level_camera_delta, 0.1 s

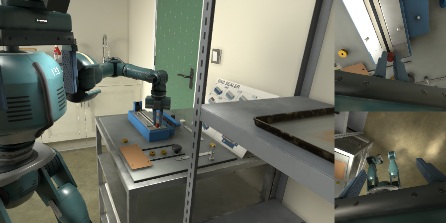R -197 97 358, 0 100 0, -45 0 -89, 110. L -24 384 990, 1 100 0, 100 -1 -7, 15. Base. Camera 481, 2 31 95, 100 -5 0

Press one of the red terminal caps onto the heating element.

R502500501500500500500 L500516500500500501485 B500500500
